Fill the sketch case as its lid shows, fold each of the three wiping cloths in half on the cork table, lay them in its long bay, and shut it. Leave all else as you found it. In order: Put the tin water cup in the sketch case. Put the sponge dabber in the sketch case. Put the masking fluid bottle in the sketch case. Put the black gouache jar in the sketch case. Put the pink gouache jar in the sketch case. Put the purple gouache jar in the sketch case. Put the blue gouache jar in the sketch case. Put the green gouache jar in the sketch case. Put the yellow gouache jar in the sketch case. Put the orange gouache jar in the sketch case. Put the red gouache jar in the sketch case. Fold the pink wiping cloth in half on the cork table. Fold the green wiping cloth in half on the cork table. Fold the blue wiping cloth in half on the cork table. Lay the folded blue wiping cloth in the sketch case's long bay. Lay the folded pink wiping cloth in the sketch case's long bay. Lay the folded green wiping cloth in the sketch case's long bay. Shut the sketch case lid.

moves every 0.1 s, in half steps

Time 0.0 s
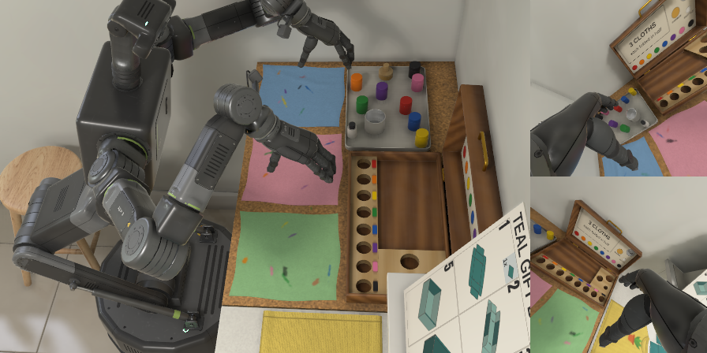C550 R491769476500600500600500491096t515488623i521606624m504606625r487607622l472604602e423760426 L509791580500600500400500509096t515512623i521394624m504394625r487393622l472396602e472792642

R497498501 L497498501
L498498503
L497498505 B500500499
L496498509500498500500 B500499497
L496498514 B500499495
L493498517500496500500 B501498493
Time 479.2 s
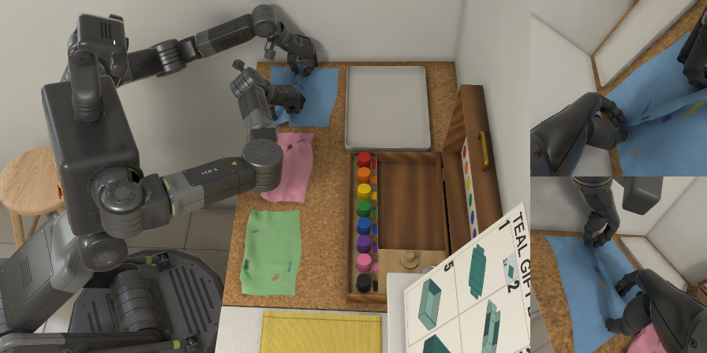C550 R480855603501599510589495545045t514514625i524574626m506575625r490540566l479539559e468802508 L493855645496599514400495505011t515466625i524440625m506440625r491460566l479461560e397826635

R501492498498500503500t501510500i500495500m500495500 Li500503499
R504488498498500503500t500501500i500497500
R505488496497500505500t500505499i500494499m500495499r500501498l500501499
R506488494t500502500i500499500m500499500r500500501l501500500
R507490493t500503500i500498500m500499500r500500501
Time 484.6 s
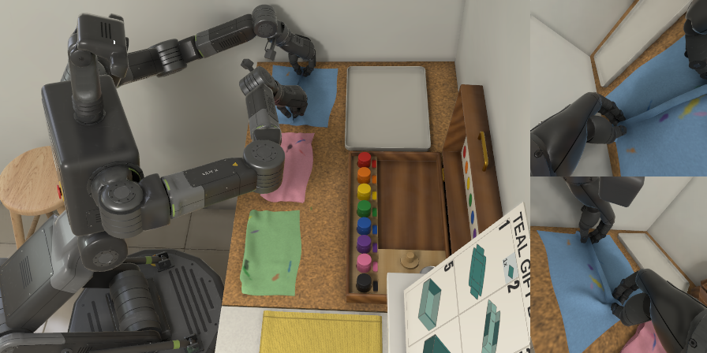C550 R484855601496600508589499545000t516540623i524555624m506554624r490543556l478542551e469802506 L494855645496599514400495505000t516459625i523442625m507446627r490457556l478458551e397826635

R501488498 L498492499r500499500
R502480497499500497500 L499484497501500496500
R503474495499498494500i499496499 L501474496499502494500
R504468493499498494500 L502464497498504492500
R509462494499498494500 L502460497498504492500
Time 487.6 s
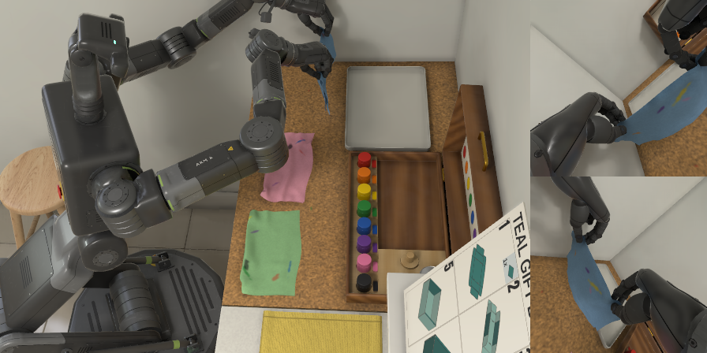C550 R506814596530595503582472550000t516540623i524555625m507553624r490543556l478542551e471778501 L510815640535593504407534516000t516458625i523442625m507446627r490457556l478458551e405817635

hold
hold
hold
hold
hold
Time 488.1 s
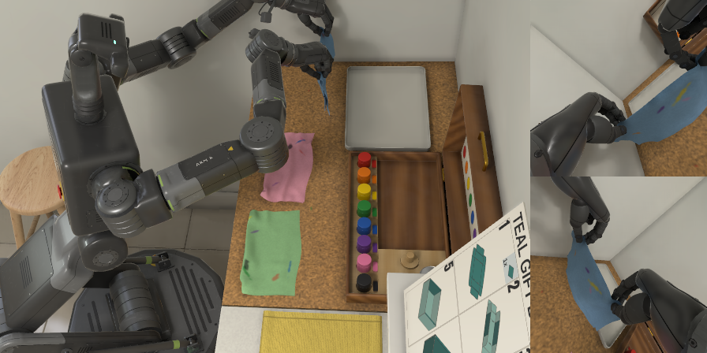C550 R506814596530595503582472550000t516540623i524555625m507553624r490543556l478542551e472778501 L510815640535593504407534516000t516458625i523442625m507446627r490457556l478458551e405817635

hold
hold
hold
hold
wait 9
R501500498 L501500498
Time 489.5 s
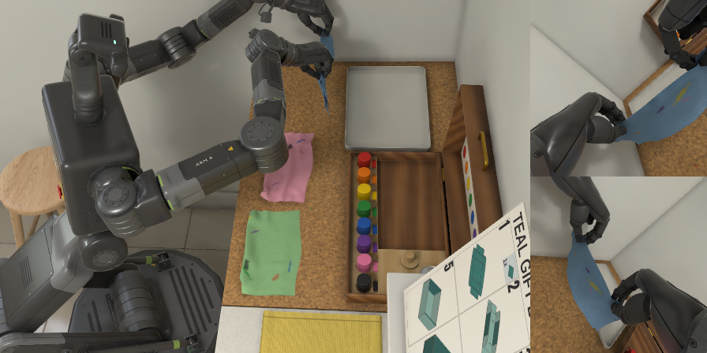C550 R506814596530595503582472550000t516540623i524555625m507553624r490543556l478542551e471778501 L510815640535593504407534516000t516458625i523442625m507446627r490457556l478458551e405817635

R504506498501500498500 L504504498
R508512495499500497500 L508512495499500497500
R509518494501500496500 L510516495
R512524493 L512524496498498496500
R512530496501500496500 L514526497499498497500
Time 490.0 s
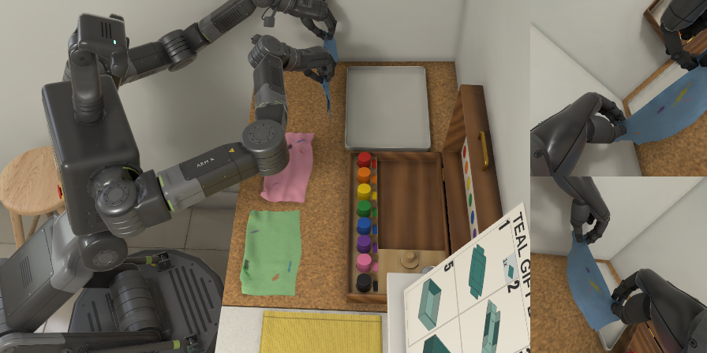C550 R508819595533595503581471550000t516540623i524555625m507553624r490543556l478542551e472780501 L512819640537593504408536515000t516458625i523442625m507446627r490457556l478458551e405818634

R509534497 L509534497501500496500
R502536497 L502534497
R492536497501500498500 L489534498499500497500
R482532498 L481530500499500497500
R474526500501500496500 L471526500499500497500
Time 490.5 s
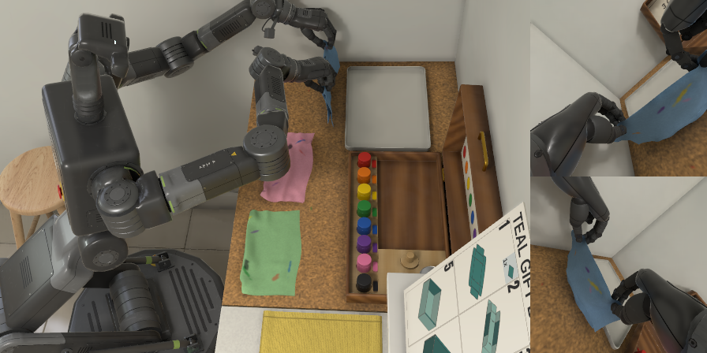C550 R508827595534594503581469550000t516540623i524555625m507553624r490543556l478542551e472784501 L511827640539592503409538515000t516458625i523442625m507446627r490457556l478458551e402824633

R466522501 L467522500499500497500
R463520502501500496500 L464518500499500497500
R461518501499500497500 L464516500501500496500
R464518500499500497500 L464518500
R464518500499500497500 L464518500499500497500
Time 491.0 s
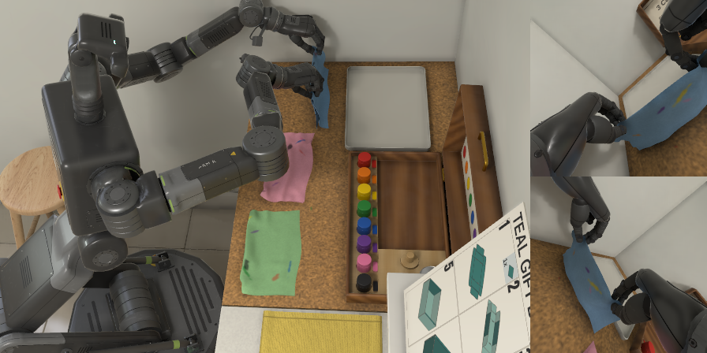C550 R500832596537593503580467550000t516540623i524555625m507553624r490543556l478542551e472787503 L503832640542591504410541515000t516458625i523442625m507446627r490457556l478458551e393830635

R464518500499500497500 L464518500
R464520500 L466520501
R466522501e494520513 L467522500501500498500
R467522500e494522513 L467522500
R467522500499500497500 L467522500
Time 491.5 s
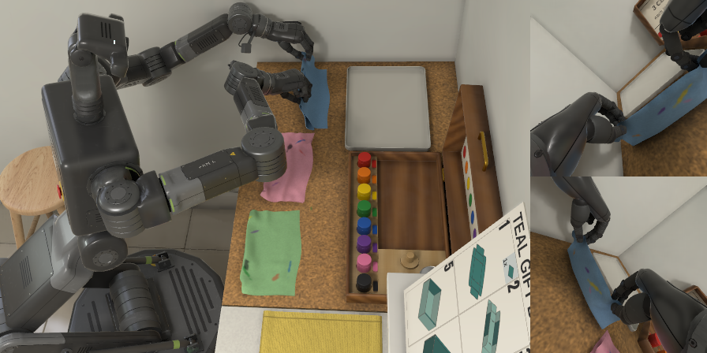C550 R492838597538592502579466550000t516540623i524555625m507553624r490543556l478542551e471790505 L496838641543590504410542515000t516458625i523442625m507446627r490457556l478458551e384834637

R467522500 L468522501498500499500
R468526501e492532512 L469524499
R473528501501500498500e493544507 L471526500
R474530500e492544509 L471528500501502498500
R472528499e491530511 L474530500
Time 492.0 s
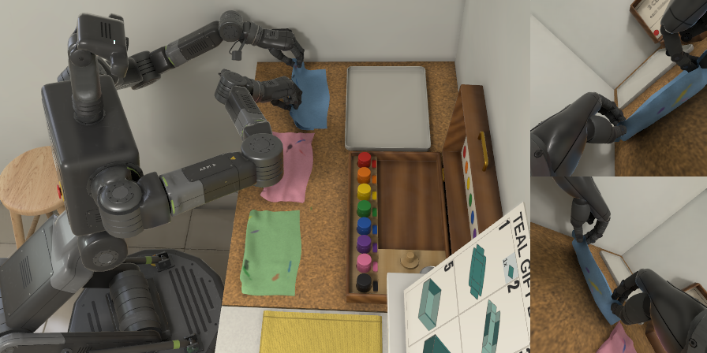C550 R485845597540592502579465550000t516540623i524555625m507553624r490543556l478542551e469797507 L489845642544590503411543515000t516458625i523442625m507446627r490457556l478458551e375838637

R471526500 L473528501
R469526499 L471526500
R471524500 L471522500
R471520500 L472520499
R476518501 L474514500
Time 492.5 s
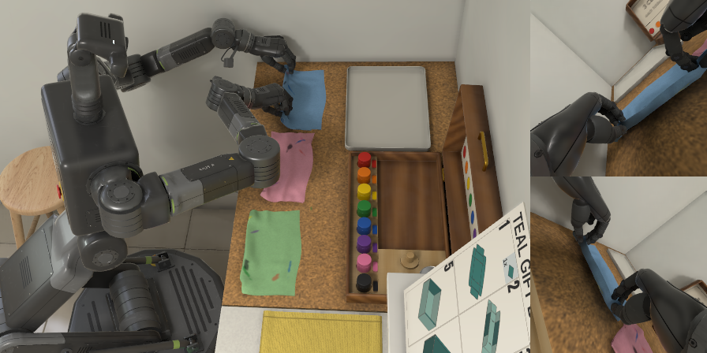C550 R478851598540592503579465550000t516540623i524555625m507553624r490543556l478542551e467801510 L482851642544590503411543515000t516458625i523442625m507446627r490457556l478458551e367840637

R479514499499500502500 L478512500501498503500
R484508499 L484508499
R488504500 L489506498
R494502498 L494502498
hold
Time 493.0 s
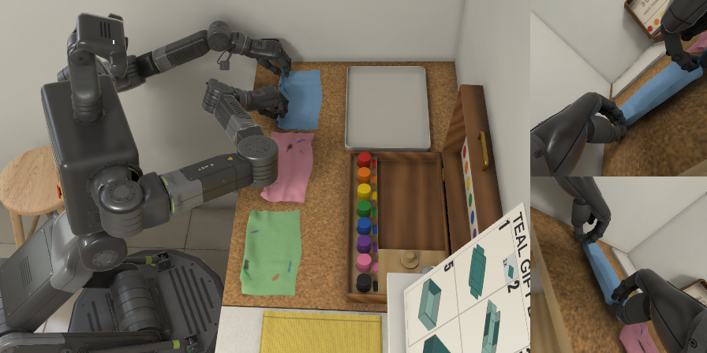C550 R475853598539592502579465551000t516540623i524555625m507553624r490543556l478542551e466803511 L479853643543590503411542514000t516458625i523442625m507446627r490457556l478458551e363840638

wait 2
R498496499502500501500t500506498i499496499m499498499r500500501l500500501 Lt500490496i500502499m499507496
Rt500496500i500505500m500507501r500499504l500500502 L497496498t499502499i500495501m499496498r500501502l500501501
R497496498t499484501i500515500m500516501r500498509l501497505 L497496498501500503500t499516500i500488501m499485499r500501505l501501504
R497498498501500503500t499481501i500516500m500519501r500499506l501497507 Lt499521500i500486501m500482499r500502506l501502505
R497496498t500484501i500514500 L497496498501502503500t499520500m500484500
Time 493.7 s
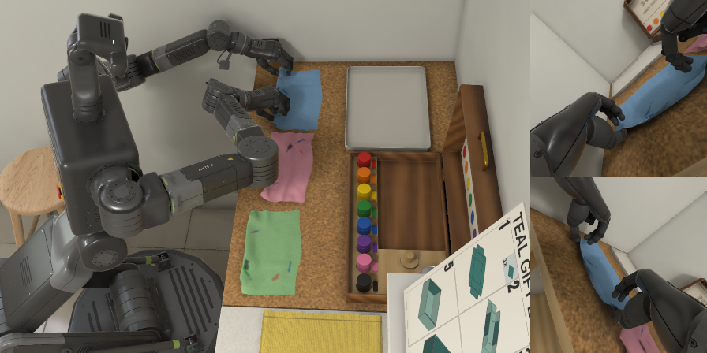C550 R475853598538592503579466550023t515528624i524566625m507567625r490541563l478539556e466803511 L479853643542591504410541515022t515470625i523432626m506434626r490458560l479459554e363840638

R497496498501500503500t500492500i500507500r500500502l500500504 Lt500510500
R495496497501500503500 L496496499501500503500m500497500r500500502l500500502
Lt500501500r500500502l500500502
R497498498501500503500r500499501 L497496498501500503500r500500502
R497498498501500503500r500499501 L495496497r500500502l500500502
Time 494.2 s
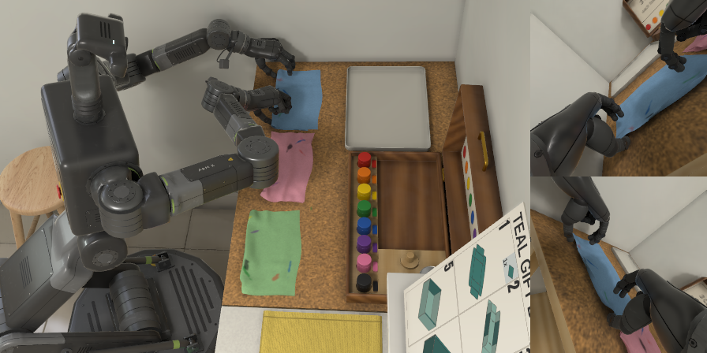C550 R474853598536593503580467550038t515520624i524573625m506573625r490541565l478539560e466803511 L478853643540591504409539515038t515479625i524427626m506426625r490459564l478460558e363839638

R497498498501500503500 L495496497501500503500
R497496498501500503500 L497496498501500503500
R497496498501500503500 L497496498501500503500r500501501l501501501
R497496498 L497496498501500503500
R497496498501500503500
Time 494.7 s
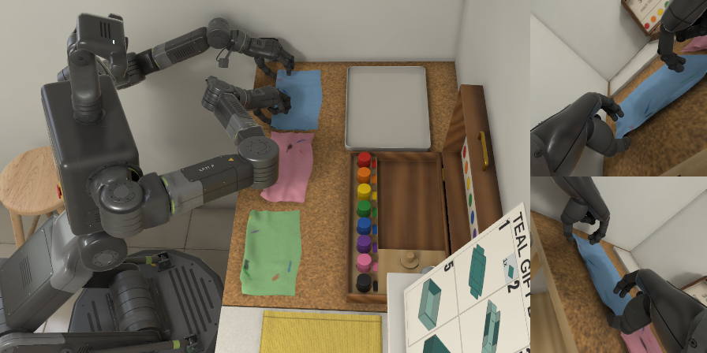C550 R474853598534594503581469550038t515520624i524573625m506573625r490540566l478539560e466803510 L478853643538592504408537515038t515480625i524427626m506426625r490460566l479461560e363839639

R496496499 L497496498501500503500
R497496498501500503500
R497498498501500503500 L496496499501500503500
R497498498
R497498498501500503500 L497496498501500503500
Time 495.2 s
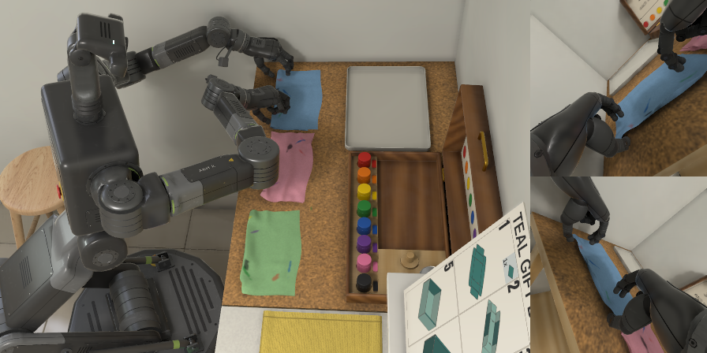C550 R473853598532595503581471550038t515520624i524573625m506573625r490540566l478539560e466803510 L477853643536593504408535515038t515480625i524427626m506426625r490460566l479461560e364838639

R497496498 L497496498
R497496498501500503500 L497496498501500503500
hold
hold
hold
R499496497 L498494499
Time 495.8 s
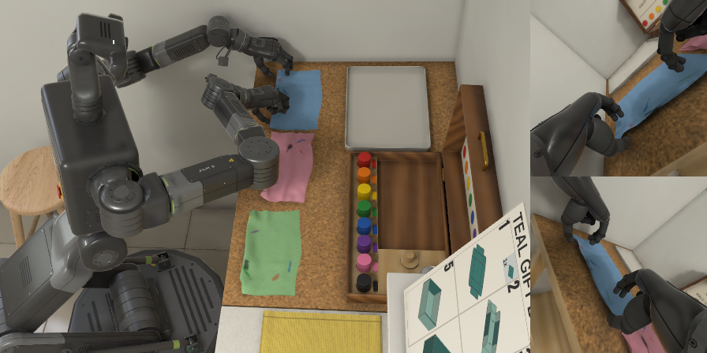C550 R473852598530595503582472550038t515520624i524573625m506573625r490540566l478539560e466803510 L476853643535594504407534515038t515480625i524427626m506426625r490460566l479461560e364838640

R499494497501500503500 L498492499501500503500
R499490497501500506500 L499490497499500504500
R499488497500500507500 L499488497500500507500
R499486497501500510500 L499486497501498510500
R499484497501500510500 L499484497502498511500
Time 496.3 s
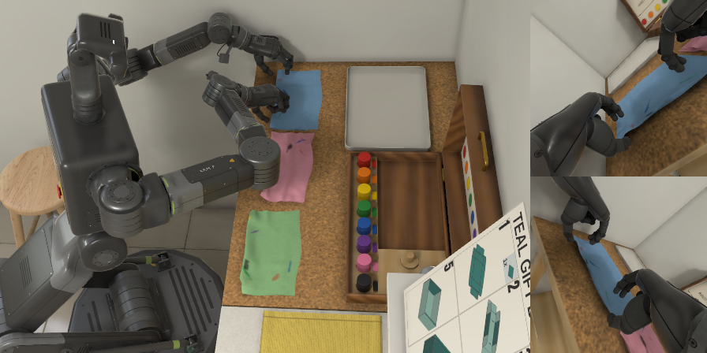C550 R472851598526596504583476550038t515520624i524573625m506573625r490540566l478539560e467802509 L476851643531595504406530515038t515480625i524427626m506426625r490460566l479461560e366836640

R501484498502500511500 L501484498501498513500
R501484498502500511500 L502484497500498512500
R504486498501502513500 L504484498500498512500
R505488496500502512500 L504486498502498511500
R505488496501502510500 L504488498502500511500
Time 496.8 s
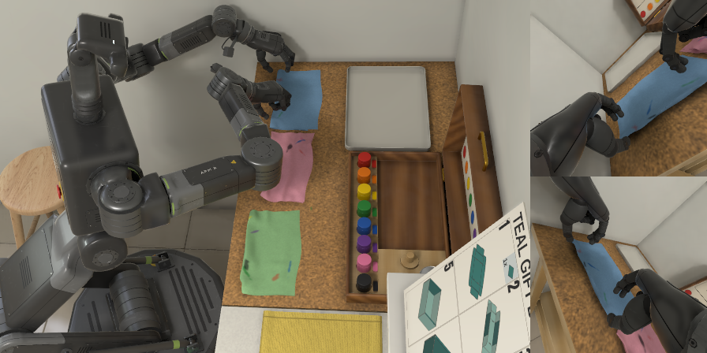C550 R473848598517598504586483549038t515520624i524573625m506573625r490540566l478539560e468801508 L477848643521598505403521513038t515480625i524427626m506426625r490460566l479461560e371833642

R505490496502502511500 L505488496502500511500
R507488497502502511500 L508488495502500511500
R507490497501502513500 L508488495502498511500
R507490497501502510500e504486498 L505492496502498511500
R504492498502502508500e504480498 L504490498503498509500
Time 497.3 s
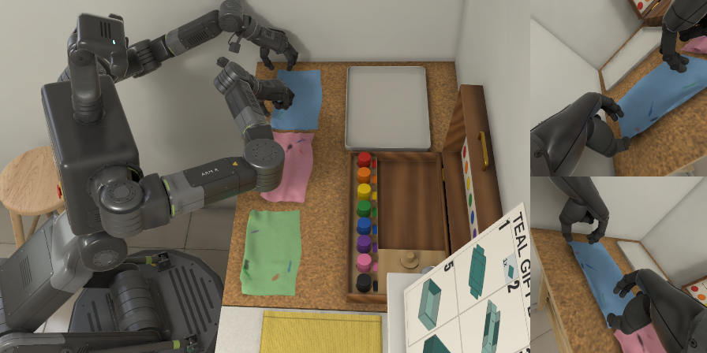C550 R474846598508600505588491548038t515520624i524573625m506573625r490540566l478539560e469800506 L478846643512599507401511513038t515480625i524427626m506426625r490460566l479461560e377830642

R504494498501502506500 L504492498502500508500
R501494498501500506500 L502494497501500506500
R502496497 L502496497
hold
hold
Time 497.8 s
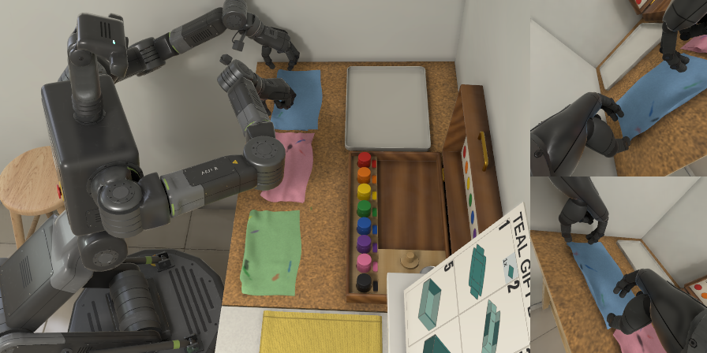C550 R475846598504600506588494547038t515520624i524573625m506573625r490540566l478539560e470798506 L479846643508599508401507513038t515480625i524427626m506426625r490460566l479461560e380829642

hold
R497500498502502501500 L496500499
R495504497501502503500 L493502500501500503500
R492508497501500506500 L488506500
R491510496501500506500 L488510500501500506500
R491514496503500507500 L486514500501500506500
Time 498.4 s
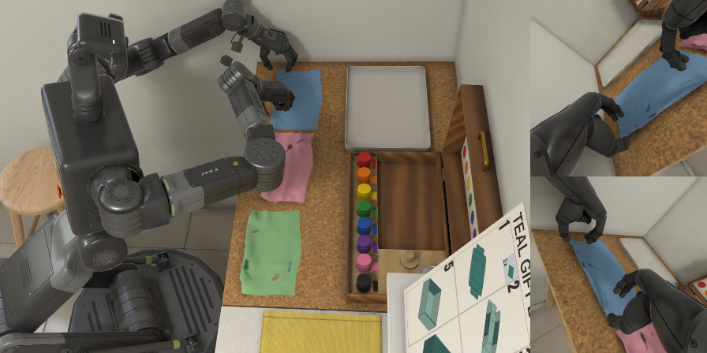C550 R473848598501600506588496547038t515520624i524573625m506573625r490540566l478539560e470799505 L477848643506600508401504513038t515480625i524427626m506426625r490460566l479461560e379829642

R491518496501500506500 L487516501501500506500
R492520497501500506500 L488518500
R494520498 L494520498501500503500
R497518498 L497518498
R499516497 L498516499
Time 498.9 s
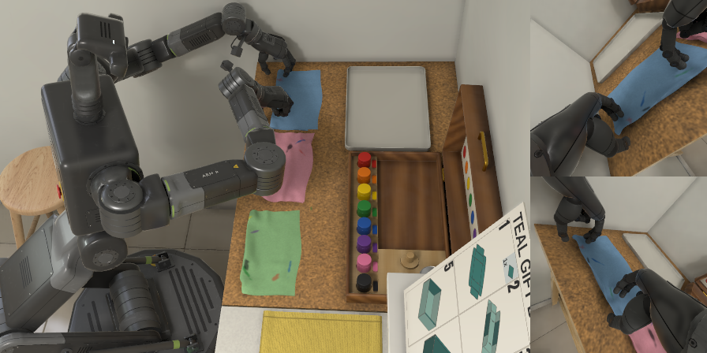C550 R472853598498600507589499546038t515520624i524573625m506573625r490540566l478539560e469802505 L475853644503600508401502513038t515480625i524427626m506426625r490460566l479461560e377830642

R499510497 L498510499
R499506497 L498506499
hold
hold
L499498497
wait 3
R499500497 L499498497
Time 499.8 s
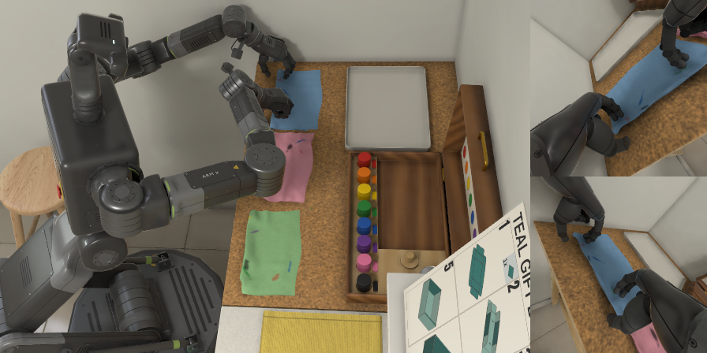C550 R472854598498600507589499546038t515520624i524573625m506573625r490540566l478539560e469803505 L475854644503600509401502513038t515480625i524427626m506426625r490460566l479461560e377831642

L499500497
R498502499 L499502497
L498502499
R498502499 L498502499
L498502499
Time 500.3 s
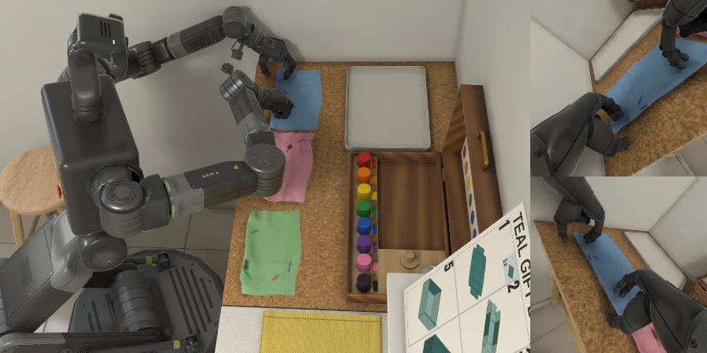C550 R472855598498600507589498547038t515520624i524573625m506573625r490540566l478539560e469804505 L475855644503600508401502513038t515480625i524427626m506426625r490460566l479461560e376831641

R499502497 L498502499
L498502499
R499502497 L498504499
hold
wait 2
Rt500505500i500495500m500495500 Lt500495500i500505500m500506500
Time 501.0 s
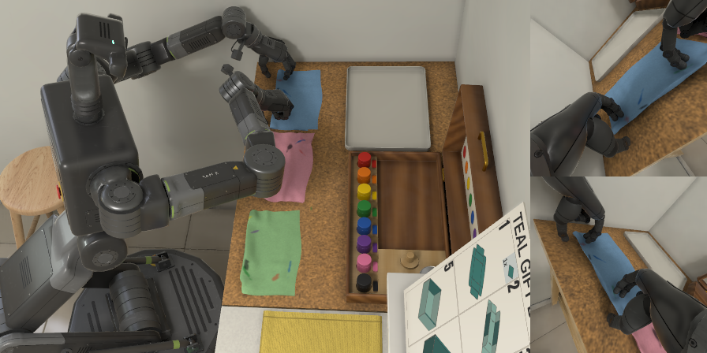C550 R472855598498600507588498547038t515520624i524573625m506573625r490540566l478539560e469804505 L475855644504600508401503513038t515480625i524427626m506426625r490460566l479461560e376832641

Rt500510500m500490500 L498502499m500510500
Rt500505500i500495500m500493500 Lt500494500i500506500m500505500
R498500499t500504500i500495500m500495500 Lt500495500i500507500m500505500
Rt500499500i500499500m500499500 L497502498t500495500i500505500m500503500
Rt500504499i500498499m500497499l501500499 Lt500499500i499504499m500502500
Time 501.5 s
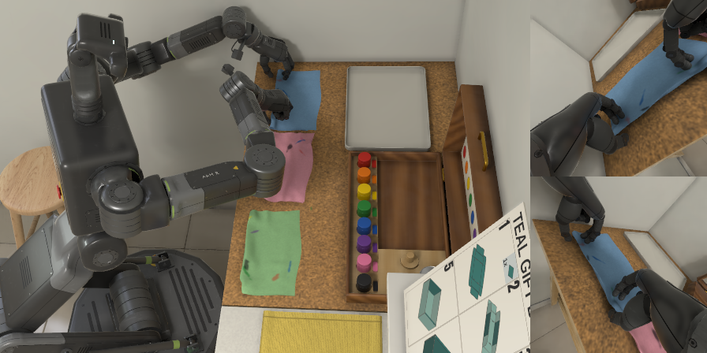C550 R472855598498600507589498546024t515527624i524566625m506567625r490540566l478539560e469804505 L475855644504600508401503513025t515472625i524430626m506435626r490460566l479461560e376832641

Rt501509498i499497499m500495499r500500497l501500497 L497502498t500494499i499507499m500504499r500500499l500499499
Rt501510498i499496499 Lt500499500i499505499m500501500r500499500l500499500
Rr500500497 Lt500495499i500506499m500503499r500500499l500500499
Rt500504499i500498500m499496499r500500497l501500498 Lt500501500m500499500r500500501l500500501
Rt500503499i500498500l501500498
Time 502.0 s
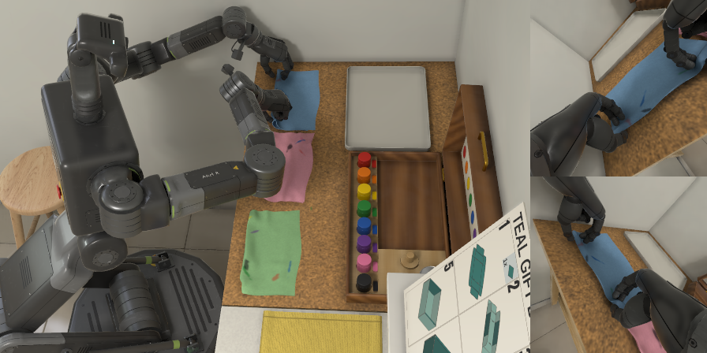C550 R472856598498600507589498547011t516537622i523562624m506563624r490540562l479539557e469804505 L475855644504600508401503513017t515468624i524434625m506438625r490460565l479461559e376832641

Ri500498500r500500497l500500498 Li500504500
R499500497i500498500m500497500r500500497l500500498
Rl500500498
Rt500499501r500501498l500501498 Li499504499
Rt499498501
Rt499497501i500501500m500500501r499502500
Rt499497501l500500501
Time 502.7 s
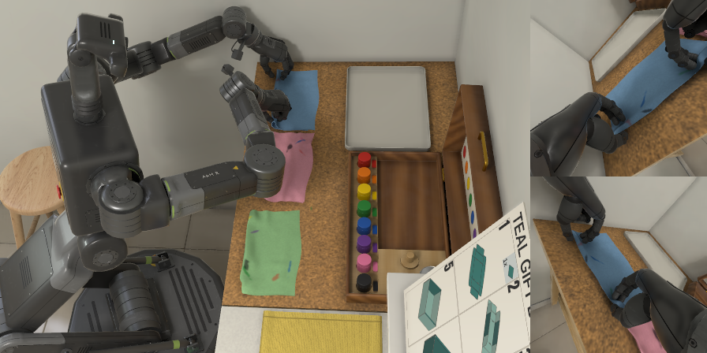C550 R472856598498600507588498547008t516537623i523560624m506560624r490541558l479540553e469804505 L475855644504600508401502513018t515470624i524437625m506437625r490460566l479461560e376831641

Rr500501502l500500502
Rt500498501r500500503
Rt500498501i501501501m500501501l501499502
R497500498r500499503l501499502
R494500498l501499502 L496502499
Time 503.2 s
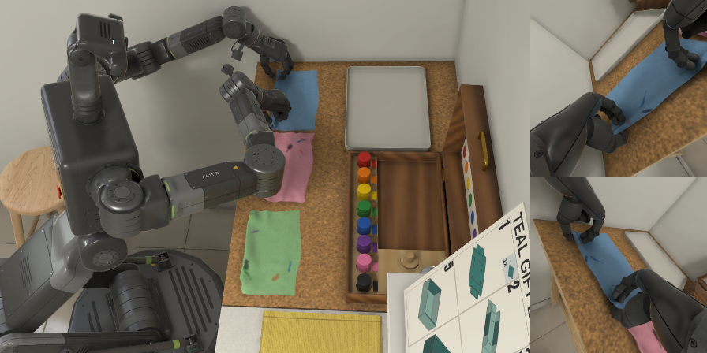C550 R472856598498600507589498546013t515534624i524562625m506560625r490541562l479539556e469804505 L475855644504600508401502513018t515470624i524437625m506437625r490460566l479461560e376831641

R491500499l500500502 L493502500
R489500498i500499500r500500502 L491502499
R488500500l500500501 L489502498
R488500500m500499500 L491502499i500502499
R488500500 L490502501
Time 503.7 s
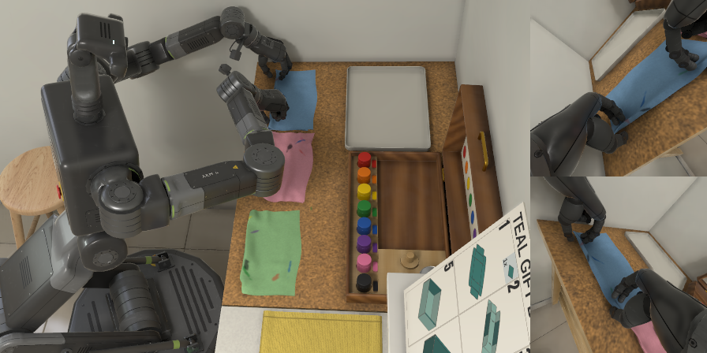C550 R470855598498600507589498546013t515533624i524561625m506562625r490541564l479539558e469804506 L474855644504600508401503513018t515470624i524437625m506437625r490460566l479461560e375832642

R488500500t500497500i500502500m500502500r500500502l500500502 L490500501
R488500500 L489500498i499501500
R501498498500500500500i500502500m501502500 L501498498500500500500
Rm501502500 L504498498
hold
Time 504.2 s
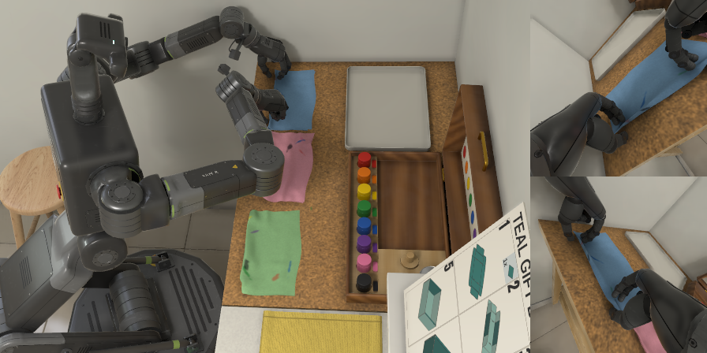C550 R470855598498600507589498546018t515531624i524563626m507563625r490541566l478539560e469804506 L473855644504600508401503513017t515470624i523439625m506437625r490460566l479461560e375832642

Li500499500
Rm500501501 Li501498501
hold
Li501498501
L499498497i501497501
R499498497t500496501i500504500m499505501 Lt500504500i500493500m500496500
R499494497t500495501i500505500m499507501 L499496497t500505500i500490500m500495500
R498492496t500495500 L499492497i500490500
R497488498501500498500m500505500 L499486497
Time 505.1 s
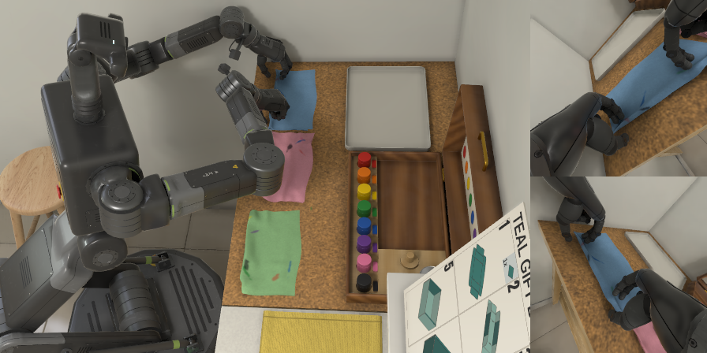C550 R470855598498600507589498546027t515526625i524568625m506569626r490541566l478539560e469803506 L473855644503600508401502513028t515474624i524430625m506432625r490460566l479461560e375831642

R497484498m500500499 L498482496501500498500i500499500
R497480498m500498499 L498482496i500503500
R495482497501500498500 L497482498
R495486497 L498486499
R497490498 L498488499i500501500
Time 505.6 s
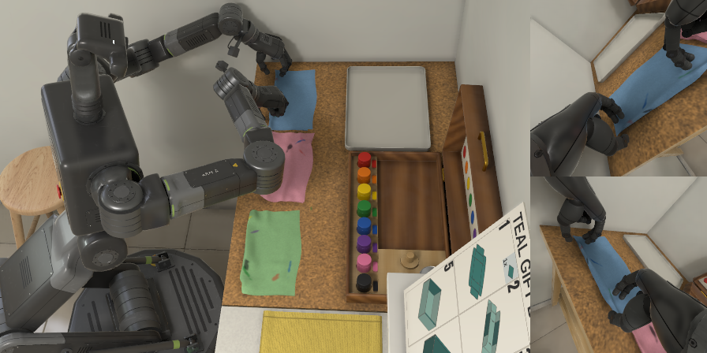C550 R469852598500600508589497546029t515525624i524568626m506569625r490541566l478539560e469802506 L473852644504600509401503513028t515475624i524431625m506432625r490460566l479461560e375830642

hold
L499494497
hold
hold
hold
L499500497
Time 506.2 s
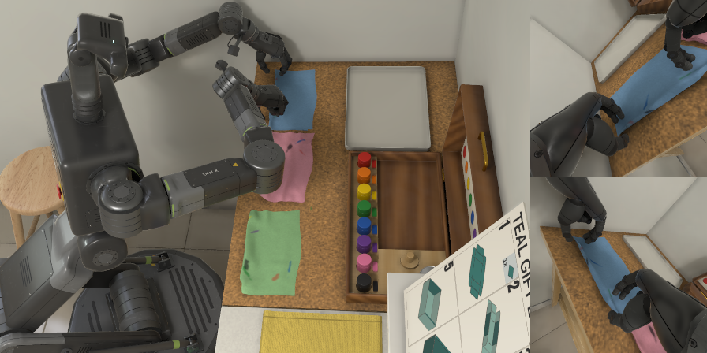C550 R469851598500600508589497546029t515525624i524568626m506569625r490541566l478539560e469801506 L473851644504600509401503513028t515475624i524431625m506432625r490460566l479461560e375830643

R499502497 L499502497
R502506497 L499508497
R502512497 L501512498499500497500
R503514495 L501514498
R502516494 L501514498
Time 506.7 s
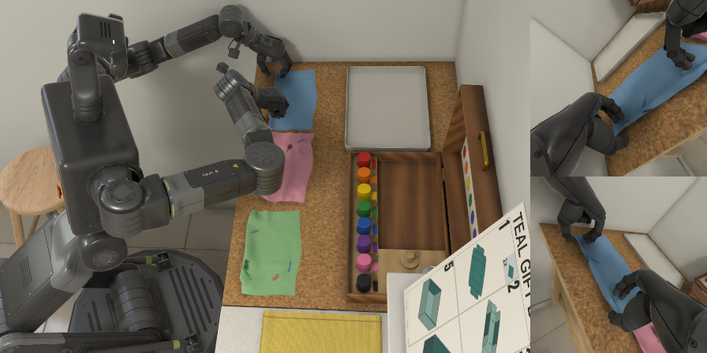C550 R470854598500600507589497546029t515525624i524568626m506569625r490541566l478539560e469803505 L474854644505600508401504513028t515475624i524431625m506432625r490460566l479461560e374831642

R503514495503500499500 L501512498
R502512497 L501512498
R502508497 L501508498
R499504497 L499508497
Rm501500500 L498506499
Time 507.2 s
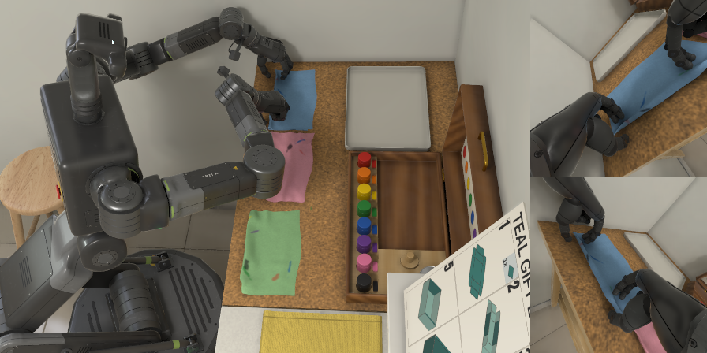C550 R470856598500600509588496546028t515525624i524568626m506568625r490541566l478539560e469804505 L474855644506600508401504513028t515475624i524432625m506432625r490460566l479461560e374832641

L498504499
hold
R499502497m500500501
R499500497 L499502497
Lt501499501
Rt500500501
Li500500501
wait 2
Rt500505500i500496500m500496500 Lt501494499i500504499m500503500
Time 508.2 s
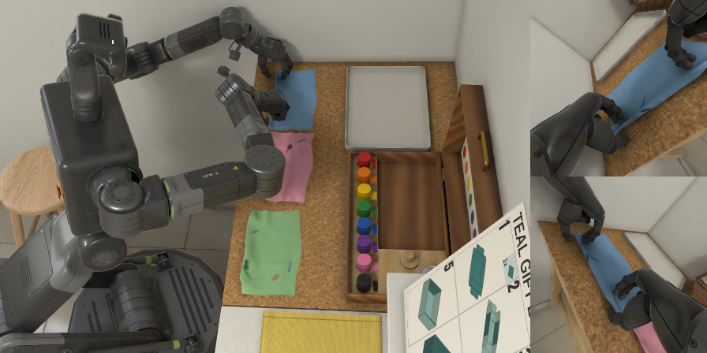C550 R470855597500600509588496546028t515526625i524568626m507568626r490541566l478539560e469804505 L474855644505600508401504513028t515475625i524432626m506432625r490460566l479461560e375832642

R501502498t500507500i500494500m500494500 L501502498t500493499i500507499m500505500
R504500498 L504502498
R506500499t500509499i500494500m500494500 L508500498i500505500m500505500
R507500500t500510499i500494500m500494500 L509500497t501495500i500504500m500505500
R507498500t500508499i500494500m500494500 L509500497t501495500i500504500m500505500
